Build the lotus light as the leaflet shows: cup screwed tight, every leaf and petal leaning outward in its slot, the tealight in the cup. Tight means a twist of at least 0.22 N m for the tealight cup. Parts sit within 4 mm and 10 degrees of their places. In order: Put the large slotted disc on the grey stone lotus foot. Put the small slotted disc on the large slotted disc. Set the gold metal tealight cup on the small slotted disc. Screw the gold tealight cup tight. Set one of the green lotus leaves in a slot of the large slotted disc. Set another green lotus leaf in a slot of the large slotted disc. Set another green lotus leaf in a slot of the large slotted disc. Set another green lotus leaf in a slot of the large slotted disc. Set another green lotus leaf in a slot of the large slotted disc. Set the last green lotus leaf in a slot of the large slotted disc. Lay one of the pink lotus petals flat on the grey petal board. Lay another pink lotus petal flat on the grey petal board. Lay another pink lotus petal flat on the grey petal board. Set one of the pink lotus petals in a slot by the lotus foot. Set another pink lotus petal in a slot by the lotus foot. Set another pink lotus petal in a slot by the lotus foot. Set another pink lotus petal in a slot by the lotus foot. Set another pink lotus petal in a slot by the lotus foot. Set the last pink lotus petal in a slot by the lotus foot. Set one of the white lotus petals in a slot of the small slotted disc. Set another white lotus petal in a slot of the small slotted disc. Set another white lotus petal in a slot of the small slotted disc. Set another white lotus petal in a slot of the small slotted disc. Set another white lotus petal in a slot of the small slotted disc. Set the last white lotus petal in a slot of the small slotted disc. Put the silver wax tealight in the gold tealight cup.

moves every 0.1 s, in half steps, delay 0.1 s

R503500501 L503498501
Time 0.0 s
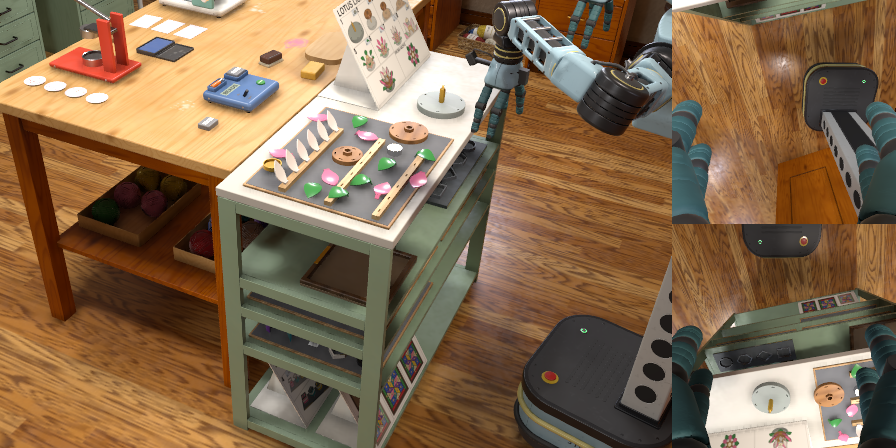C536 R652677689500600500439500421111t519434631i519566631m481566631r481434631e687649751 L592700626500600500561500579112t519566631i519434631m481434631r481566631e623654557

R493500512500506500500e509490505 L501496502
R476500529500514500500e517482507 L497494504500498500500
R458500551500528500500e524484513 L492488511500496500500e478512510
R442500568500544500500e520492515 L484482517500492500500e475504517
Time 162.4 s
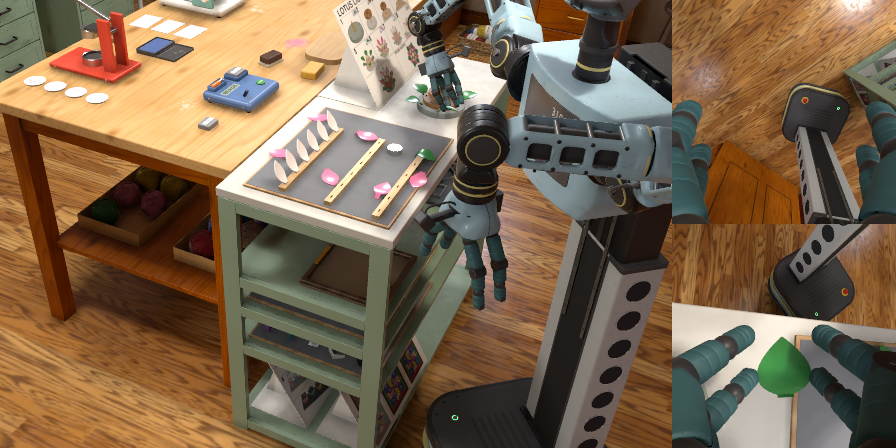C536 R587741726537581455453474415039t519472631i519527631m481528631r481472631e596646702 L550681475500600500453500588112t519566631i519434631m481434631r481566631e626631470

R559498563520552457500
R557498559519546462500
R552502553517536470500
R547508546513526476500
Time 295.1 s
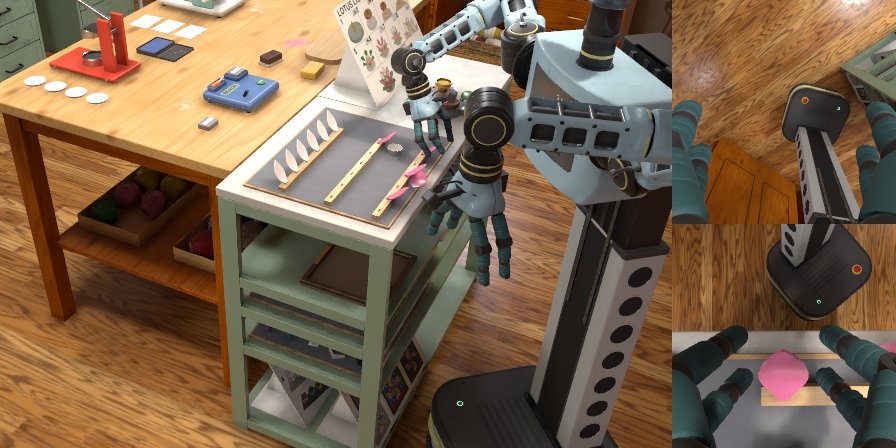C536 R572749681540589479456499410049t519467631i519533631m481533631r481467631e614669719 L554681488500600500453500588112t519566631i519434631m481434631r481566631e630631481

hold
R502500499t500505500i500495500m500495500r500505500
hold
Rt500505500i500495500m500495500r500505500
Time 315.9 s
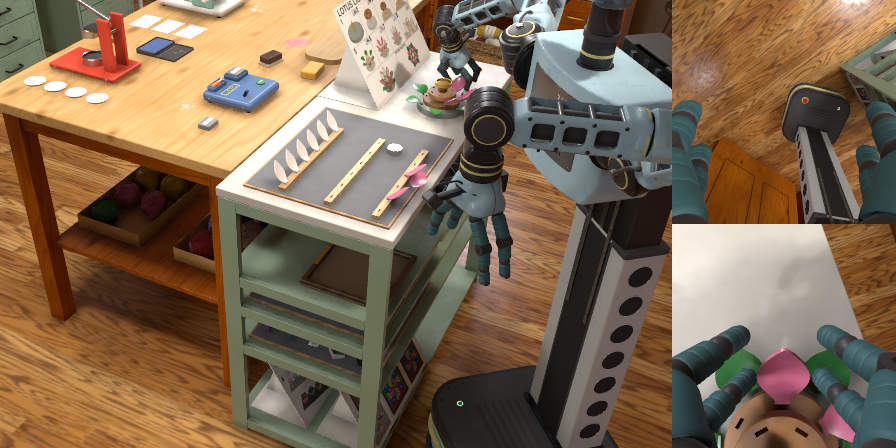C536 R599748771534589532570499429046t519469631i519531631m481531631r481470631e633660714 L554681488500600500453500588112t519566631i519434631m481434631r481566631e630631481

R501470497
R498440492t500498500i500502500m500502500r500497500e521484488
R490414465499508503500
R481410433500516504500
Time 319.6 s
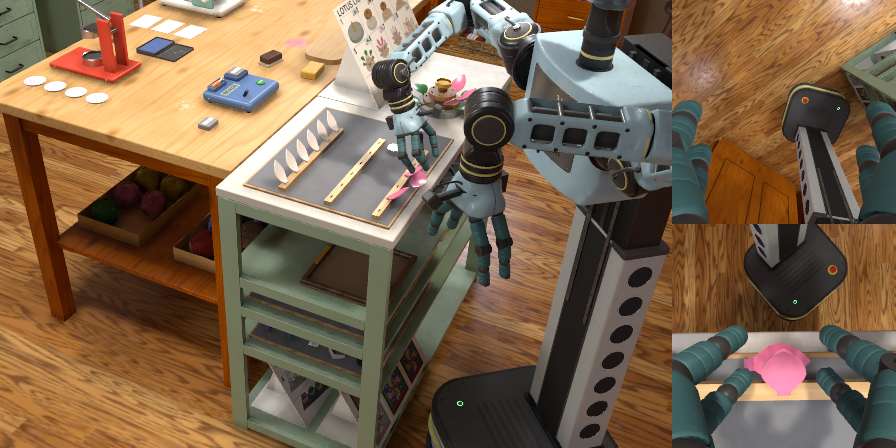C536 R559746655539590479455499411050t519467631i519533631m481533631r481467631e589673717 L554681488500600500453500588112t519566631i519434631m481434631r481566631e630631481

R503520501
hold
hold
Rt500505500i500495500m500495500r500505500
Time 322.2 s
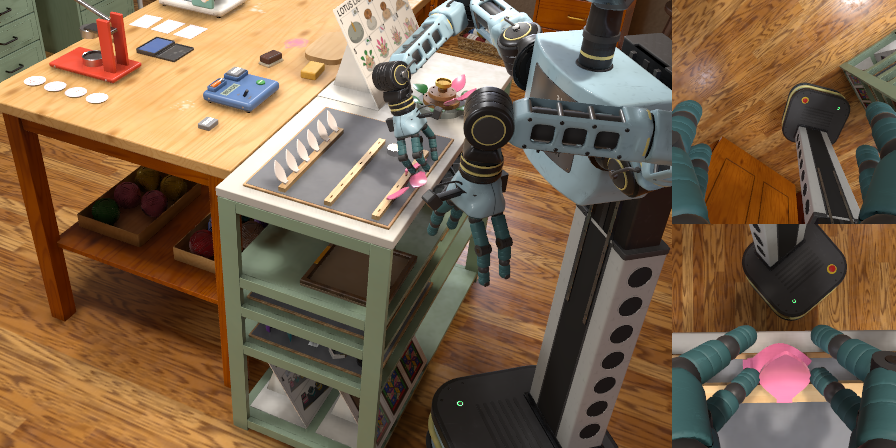C536 R559745655539590479455498411037t519473631i519527631m481528632r481473631e590671718 L554681488500600500453500588112t519566631i519434631m481434631r481566631e630631481

R501476502m500496499
hold
hold
Rr500503500
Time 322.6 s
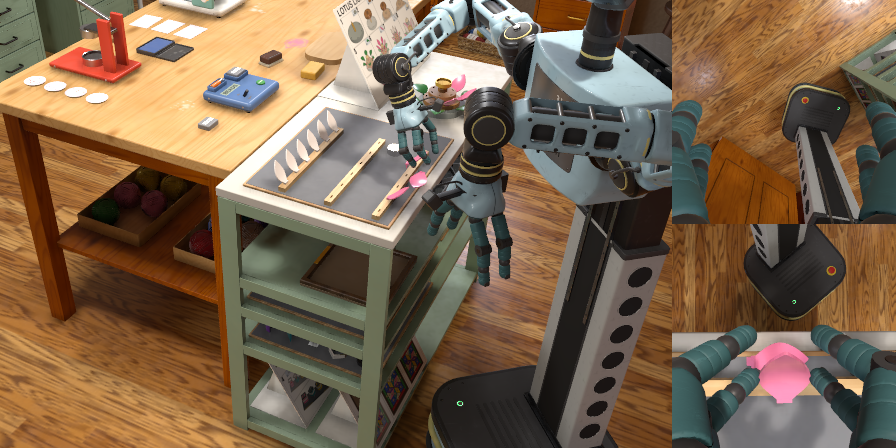C536 R559741655539590479456498410037t519473631i519527631m481528631r481473631e591671718 L554681488500600500453500588112t519566631i519434631m481434631r481566631e630631481

Rm500496499
hold
R503494501
R503472507
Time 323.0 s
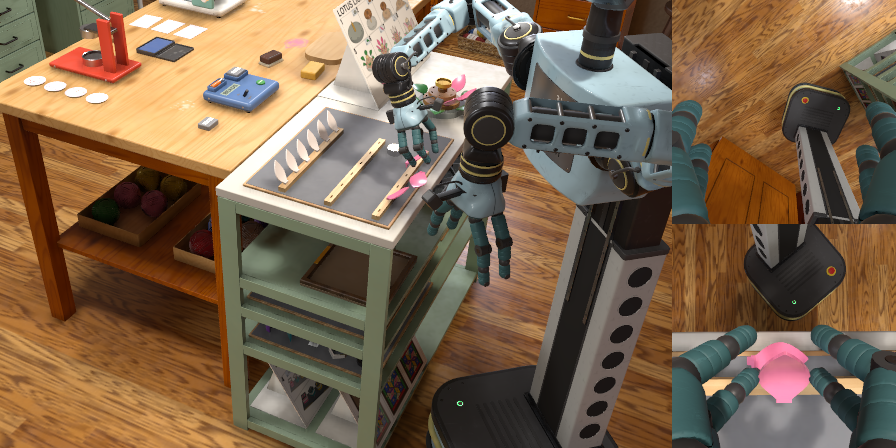C536 R559741655539590479456498410037t519473631i519527631m481527631r481473631e591671718 L554681488500600500453500588112t519566631i519434631m481434631r481566631e630631481

R506444517
R508416536500490504500m500496500e544484508
R512402557500480509500e565484511
R515412586498466514500r500504499
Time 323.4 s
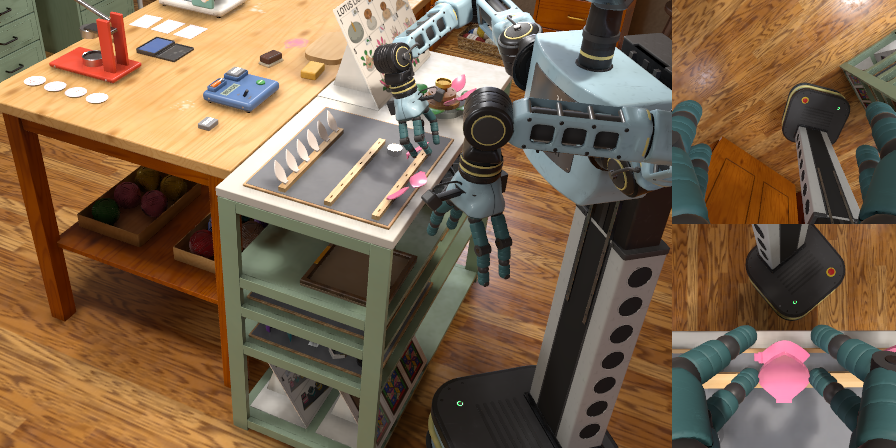C536 R560732659538590480458498409037t519473631i519527631m481527631r481472631e597668719 L554681488500600500453500588112t519566631i519434631m481434631r481566631e630631481

R519434609497456517500
R521462623498446519500
R522480629500440518500
R522492629502434519500r500504499e588488489
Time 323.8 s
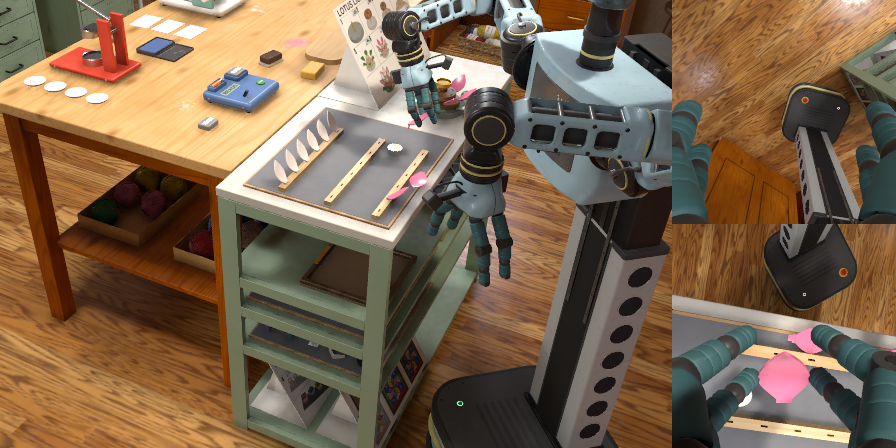C536 R562722676532594487481493402037t519473631i519527631m481527631r481473631e613665719 L554681488500600500453500588112t519566631i519434631m481434631r481566631e630631481

R521496627502432519500e583492484
R521496623504428518500e575496482
R522498620505426515500m500495499e570496480
R521498618509426514500e567498479
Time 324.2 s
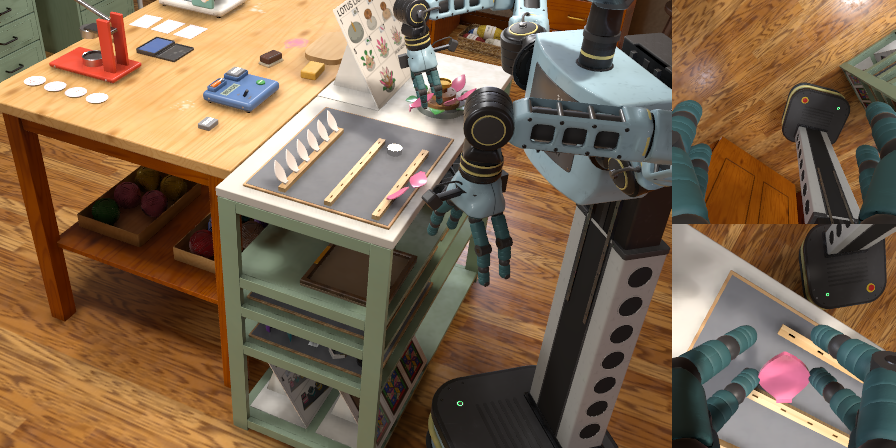C536 R565721696525597498519493402037t519473631i519527631m481527631r481473631e626664716 L554681488500600500453500588112t519566631i519434631m481434631r481566631e630631481

R521498618510424511500
R520498617511424510500
R520498617512424507500
R520498617513424505500r500505500
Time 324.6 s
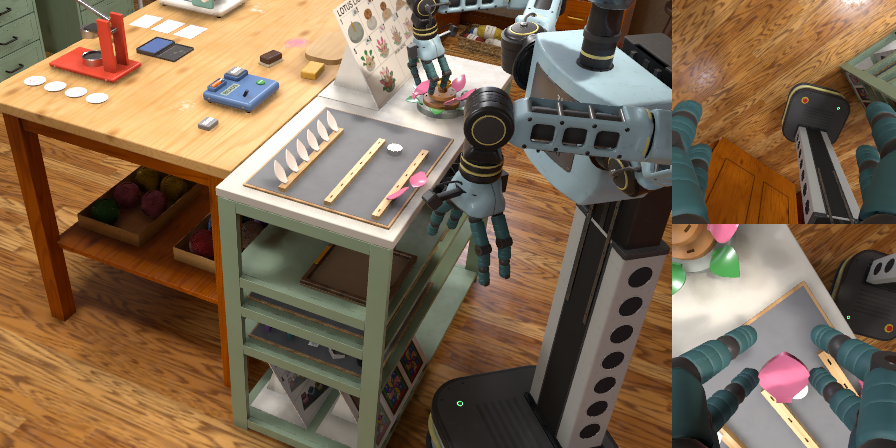C536 R568721715517598510557499418037t519473631i519527631m481527631r481473631e636663713 L554681488500600500453500588112t519566631i519434631m481434631r481566631e630631481

R521498618517424503500e546496476
R521498618518424500500e542500477
R521498618520424499500m500495498r500505499
R522500620521426497500
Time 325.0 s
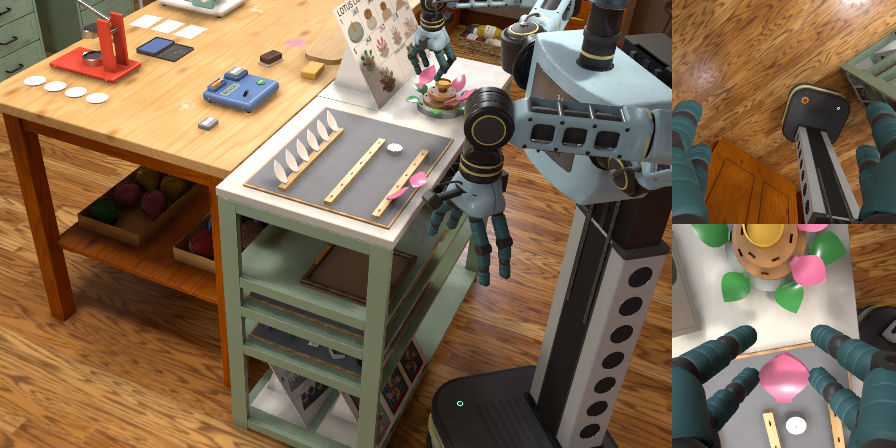C536 R571721734508597523586505448037t519473631i519527631m481527631r481473632e642663709 L554681488500600500453500588112t519566631i519434631m481434631r481566631e630631481

R522500625522430494500
R523500627523432493500e516498488
R522502629523434491500m500495499e511508495
R523508631524438491500
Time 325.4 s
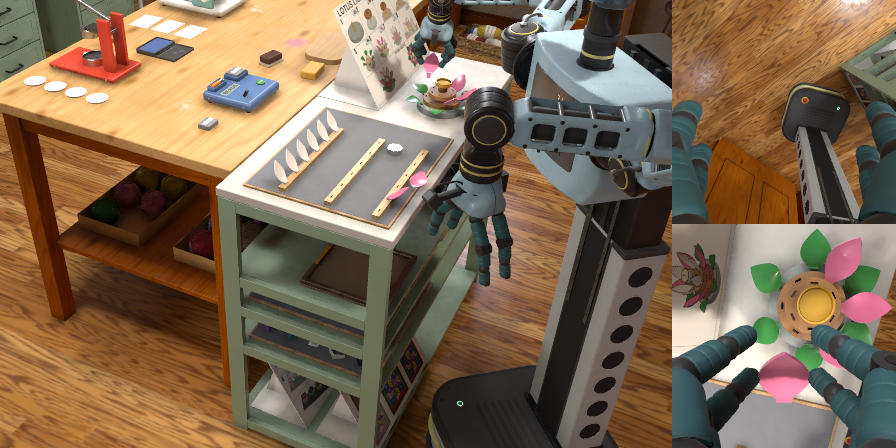C536 R574721754500594534599505485037t519473631i519527631m481527630r481473631e645662707 L554681488500600500453500588112t519566631i519434631m481434631r481566631e630631481

R522520629523444491500r500505498
R521542614520454491500m500495500
R516560594518464491500
R513574569513478494500e484528512
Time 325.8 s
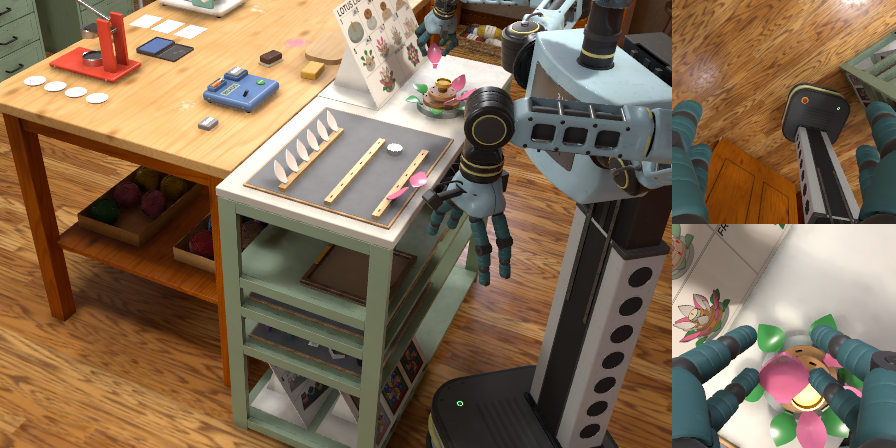C536 R577725773493590543599500515037t519473631i519527631m481527631r481473631e643664709 L554681488500600500453500588112t519566631i519434631m481434631r481566631e630631481

R508576549r500505499e482532513
R508570530
R503558516503498501500
R503538505
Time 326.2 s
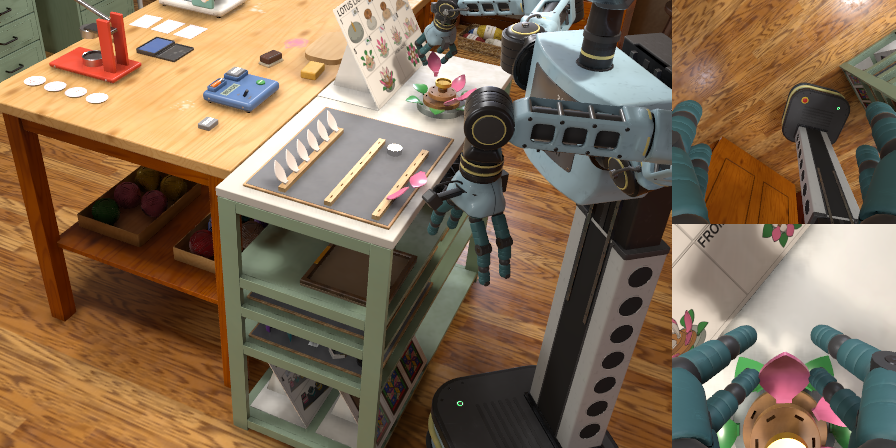C536 R578737782492589546597497522037t519473631i519527631m481527631r481473631e640669711 L554681488500600500453500588112t519566631i519434631m481434631r481566631e630631481

R503520501
hold
Rr500505500
hold
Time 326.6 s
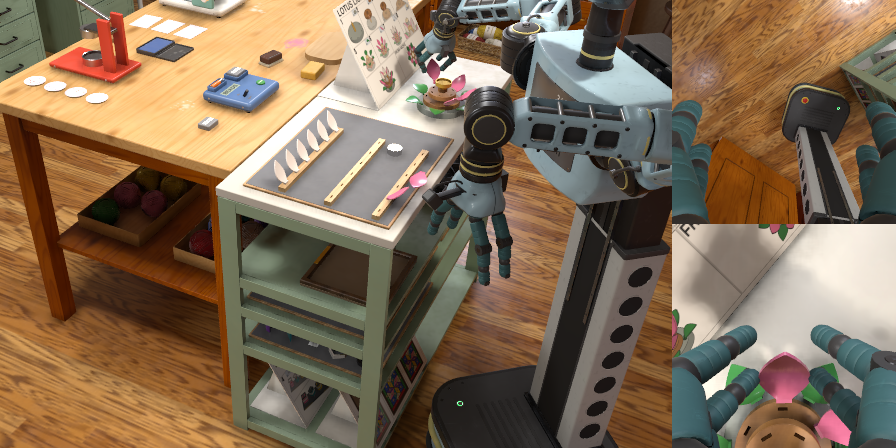C536 R578741782491588546597498523037t519473631i519527631m481527631r481473631e640670711 L554681488500600500453500588112t519566631i519434631m481434631r481566631e630631481

hold
hold
R504502489
R506504480
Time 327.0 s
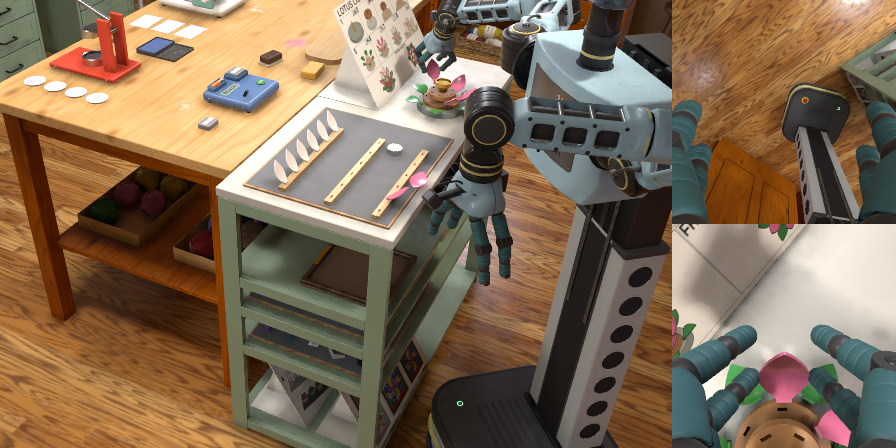C536 R578741782491588546597498523037t519473631i519527631m481527631r481473631e640670711 L554681488500600500453500588112t519566631i519434631m481434631r481566631e630631481

R507506472
R507506472
R504508480
R504512489m500494499r500506499
